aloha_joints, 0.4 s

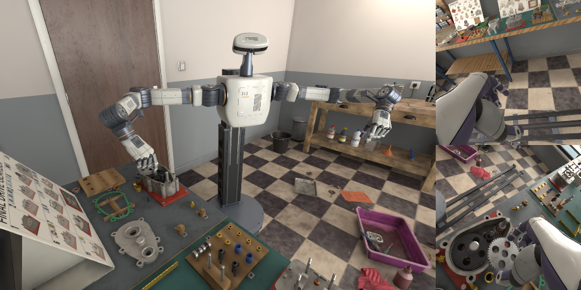R joints 80 97 -81 83 117 -83 -58, 372 -584 970, -22 -4 -97, 68 71 -18, 41, tips 16 9 124, 15 84 125, 6 45 63, -10 43 56, -22 42 51. L joints 74 73 -63 85 116 -75 -24, 533 379 1025, -19 -24 -95, -77 64 -1, 41, tips 15 -8 124, 15 -85 126, 7 -44 74, -10 -40 66, -22 -39 60. Torso joints 669. Base. Camera 1119 -567 1379, -85 32 -41, 35 94 1
[1.287, 1.267, -1.097, 1.485, 2.025, -1.309, -0.423, 0.43, 0.015, -0.008, 0.124, 0.015, -0.085, 0.126, 0.007, -0.044, 0.074, -0.010, -0.040, 0.066, -0.022, -0.039, 0.060, 1.404, 1.694, -1.407, 1.451, 2.051, -1.441, -1.018, 0.43, 0.016, 0.009, 0.124, 0.015, 0.084, 0.125, 0.006, 0.045, 0.063, -0.010, 0.043, 0.056, -0.022, 0.042, 0.051, 0.669, 0.000, 0.000, 0.000]

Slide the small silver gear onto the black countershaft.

[1.287, 1.266, -1.097, 1.485, 2.024, -1.309, -0.422, 0.43, 0.015, -0.009, 0.124, 0.015, -0.085, 0.126, 0.007, -0.044, 0.075, -0.010, -0.040, 0.066, -0.021, -0.039, 0.060, 1.485, 1.847, -1.511, 1.709, 2.156, -1.209, -1.098, 0.27, 0.016, 0.024, 0.123, 0.016, 0.069, 0.124, 0.006, 0.045, 0.063, -0.010, 0.044, 0.056, -0.021, 0.041, 0.051, 0.670, 0.000, 0.000, 0.000]
